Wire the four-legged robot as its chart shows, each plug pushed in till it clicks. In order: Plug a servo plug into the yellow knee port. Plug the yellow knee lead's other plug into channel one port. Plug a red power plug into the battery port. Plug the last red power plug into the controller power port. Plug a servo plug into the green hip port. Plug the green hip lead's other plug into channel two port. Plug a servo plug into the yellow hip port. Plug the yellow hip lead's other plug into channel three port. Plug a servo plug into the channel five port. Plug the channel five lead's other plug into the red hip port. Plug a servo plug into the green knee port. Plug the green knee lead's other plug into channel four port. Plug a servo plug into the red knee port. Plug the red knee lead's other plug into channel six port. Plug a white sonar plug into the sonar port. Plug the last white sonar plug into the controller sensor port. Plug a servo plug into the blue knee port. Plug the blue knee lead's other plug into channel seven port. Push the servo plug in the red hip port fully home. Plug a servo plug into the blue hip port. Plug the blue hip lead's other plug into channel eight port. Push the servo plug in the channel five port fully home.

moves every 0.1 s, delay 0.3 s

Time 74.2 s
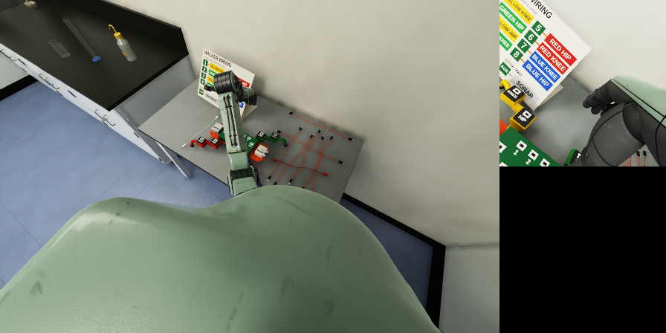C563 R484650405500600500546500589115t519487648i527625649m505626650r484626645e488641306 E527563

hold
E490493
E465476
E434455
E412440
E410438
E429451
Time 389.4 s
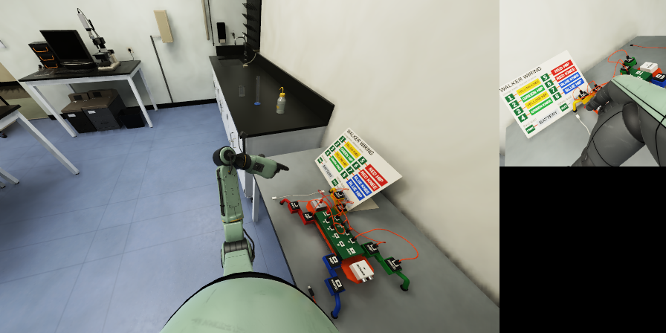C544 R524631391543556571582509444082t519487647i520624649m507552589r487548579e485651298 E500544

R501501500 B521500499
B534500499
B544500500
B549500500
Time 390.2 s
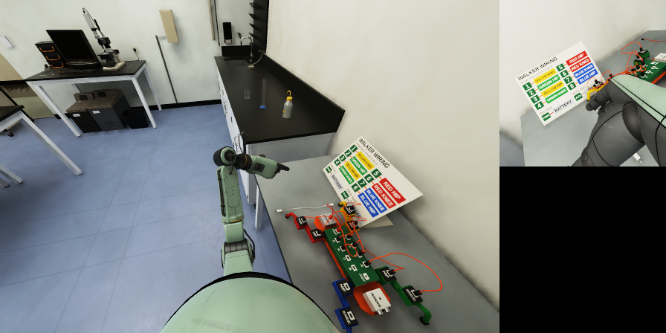C544 R524632391542556571582509444082t519487647i520624649m507552589r487548579e484651294 E500544

B510500499
R500497496 B501500493
B499500482
B500500469
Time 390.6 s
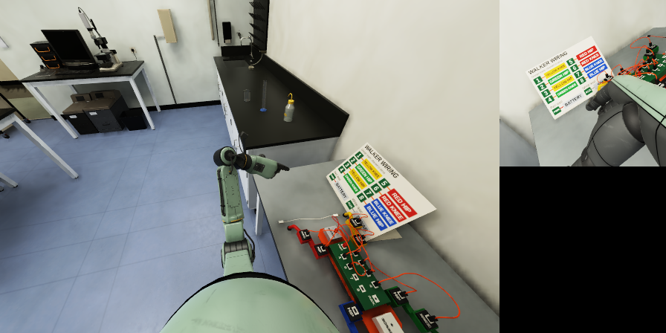C544 R524632391542556571582509444082t519487647i520624649m507552589r487548579e484651296 E500544

R502501502 B500500458
B500500450
B500500445
R501499498 B500500442
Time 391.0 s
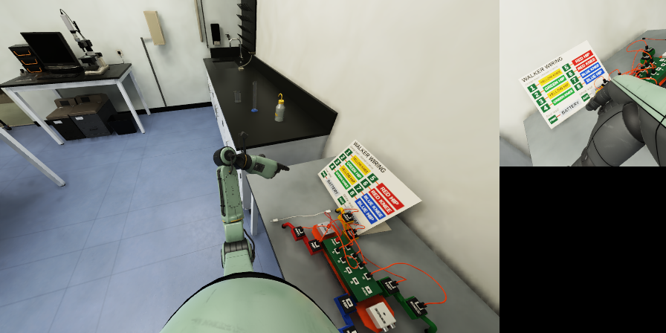C544 R524631391542556571582509444082t519487647i520624649m507552589r487548579e483651298 E500544

B500500443
B500500447
B500500454
B500500464
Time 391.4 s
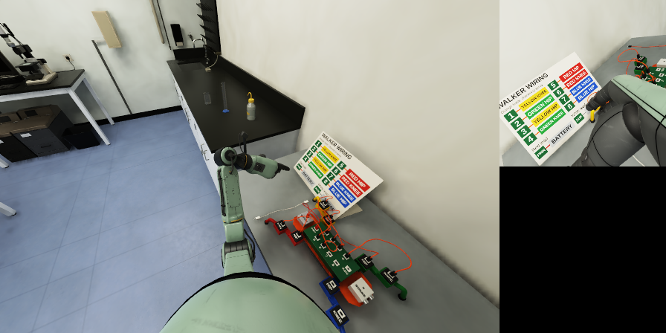C544 R525631391542556571582509444082t519487647i520624649m507552589r487548579e483652298 E500544

B500500476
R498500500 B500500488
hold
R498500500
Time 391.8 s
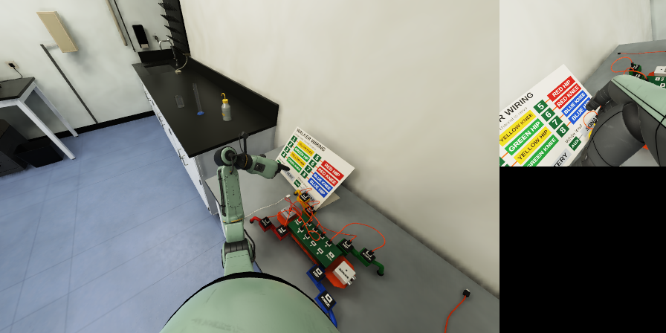C544 R525631391542556571582510444082t519487647i520624649m507552589r487548579e484652298 E500544

hold
hold
hold
E496500
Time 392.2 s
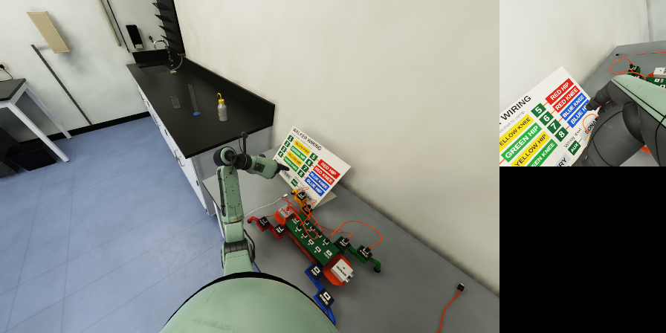C544 R524631391542556571582509444082t519487647i520624649m507552589r487548579e485652298 E500544

E477500
E448500
E424500
E417500
E432500
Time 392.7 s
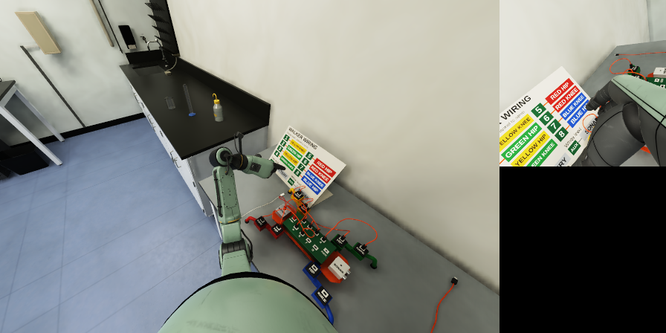C544 R516631393539556573585509448082t519487647i520624649m507552589r487548579e481652297 E497544

hold
hold
hold
hold
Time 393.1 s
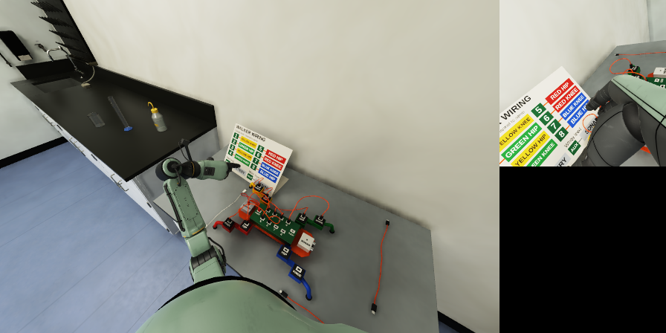C544 R462631391513556582597509478082t519487647i520624649m507552589r487548579e459652289 E478544

hold
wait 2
R500509502499501500500t500503501i500497501
R501519505497502501500t500506501i500493501
R502527508495503502500t500509501i500490501
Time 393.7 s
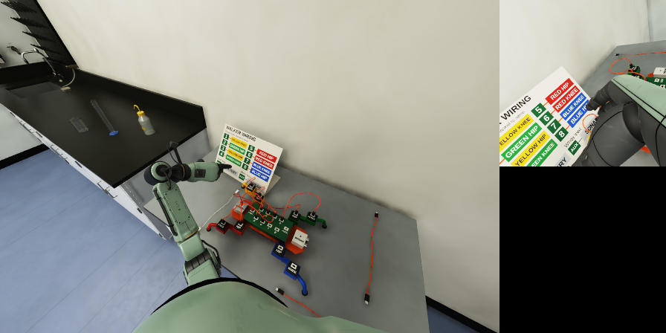C544 R456631390510556582598509482082t519487647i520624649m507552589r487548579e457652288 E476544

R502532510493504502500t500510500i500490500
R502533510492504502500t500511500i500491500
R501533509492505503500t500511500i500490500
R501533509493505503500t500511500i500490496
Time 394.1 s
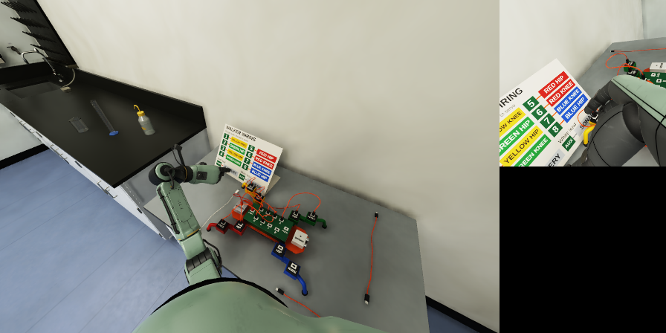C544 R457641392512560579597510477069t519495649i520614650m507552589r487548579e458651289 E476544

R502533509494504503500t500510497i500489490
R502533509493505503500t500510490i501490485
R503533508493506503500t502511483i502491485
R505533507493506504500t502508483i502492490
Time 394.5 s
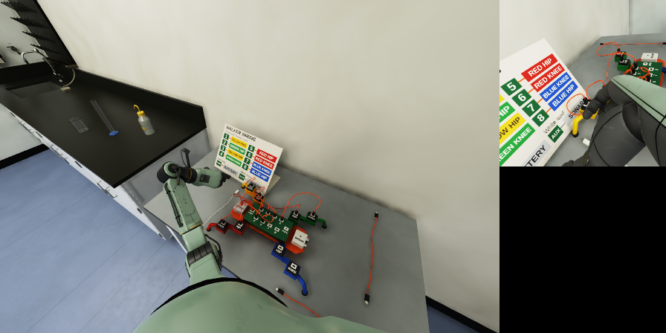C544 R457657396515569571594511469048t519509649i520600648m507552589r487548579e458649293 E476544

R507533506493507504500t502507490i502491496
R510532504492508503500t501508496i502490499
R512531503492509502500t500510499i500495500
R513528502492509501500i500496500
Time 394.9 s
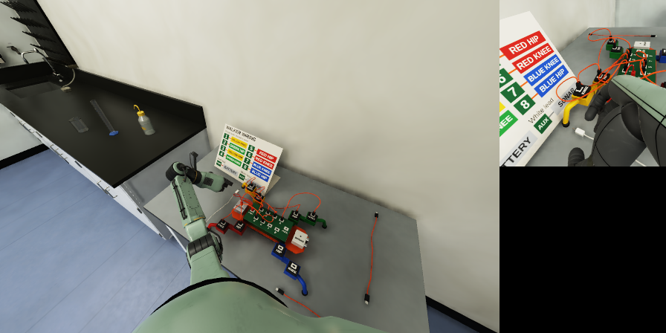C544 R459672399518577562590512459028t522522631i522587631m507552589r487548579e458645298 E476544

R514525500491509500500t500505500
R514522499492508500500t501500500
R513519499495505499500t500501500
R509513498497502499500t500498500i500499500
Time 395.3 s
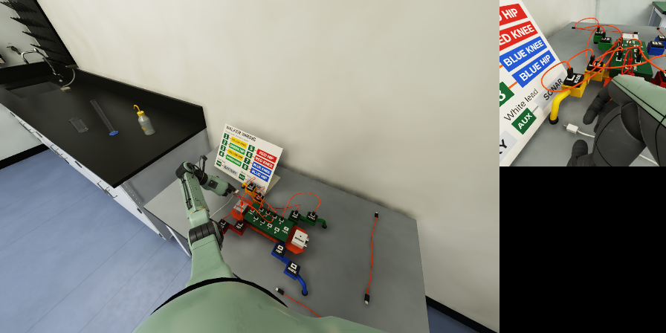C544 R465686400525584549583508445014t522532629i523580631m507552589r487548579e458639306 E476544

R503504499t500503498i501495498m500500499r500500499
R500500500t500501500i500499500m500500501r500500501
Rt500503499i500498499m501500500r500501500
Rt500500501i500502501m500500501r500500501
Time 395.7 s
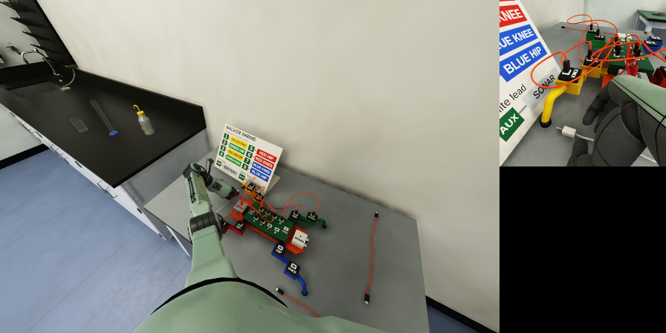C544 R470693399529586541580502439013t522532629i523578631m507552589r487548579e459633312 E476544

R504502502
R510506504
R513509506
R515512506
R511513505
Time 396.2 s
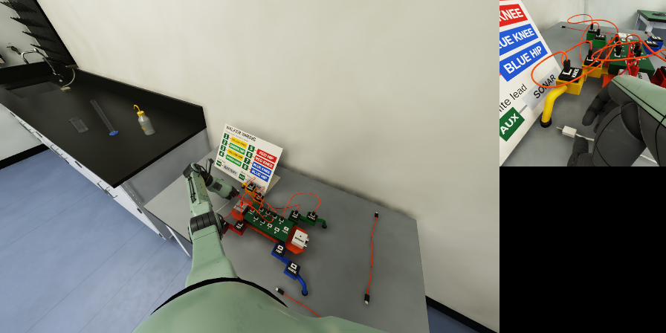C544 R471693399529586541580503440011t522535629i524577630m508552589r487548580e459633312 E476544

R506513503500500501500
R502511501
R501510500
R500506500
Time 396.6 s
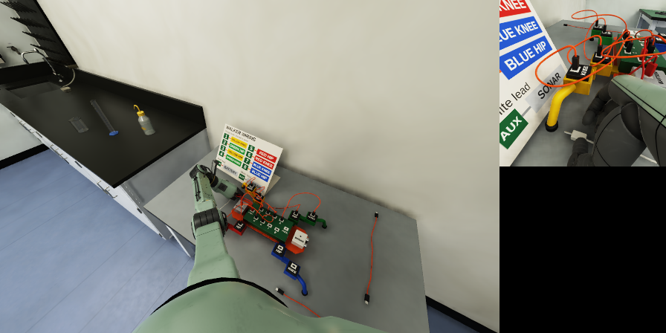C544 R476699401529586541580502440011t522534629i524578631m508552590r487548580e461631315 E476544

hold
hold
Rt500502500i500498500
Rt500505500i500496500
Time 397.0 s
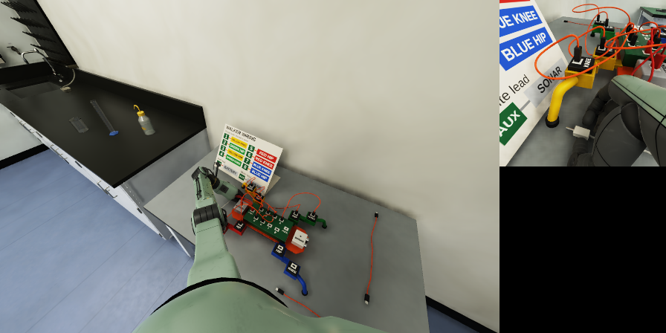C544 R477702402528587541580503439011t522534629i524578630m508552590r487548580e461628317 E476544

hold
Ri500496501
Ri500496501
Ri500496501
Rt499502500i500495500
